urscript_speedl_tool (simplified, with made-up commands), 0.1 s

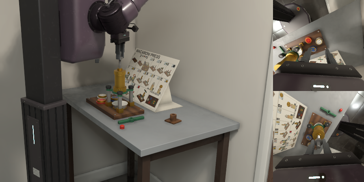R -77 336 1713, 0 100 1, -46 0 -89, 26. L -208 387 1870, 0 100 -1, -7 1 100, 47. Base. Camera 630, 0 29 96, 100 -2 0

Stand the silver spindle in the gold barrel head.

right: speedl(in_tool([-0.003, -0.006, 0.012, 0.00, 0.00, 0.00]), a=5)
right: rq_move(255)
left: speedl(in_tool([0.000, 0.000, 0.000, 0.00, 0.00, 0.00]), a=5)
left: rq_move(145)
set_base([0.000, 0.000, 0.00])
